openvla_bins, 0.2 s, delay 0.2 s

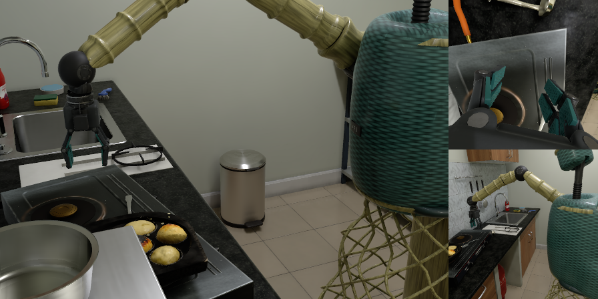R -346 23 1413, 1 92 38, 99 -7 13, 74. Base. Camera 740, -1 -92 -39

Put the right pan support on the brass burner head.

134 114 162 129 140 133 169 128 128 128
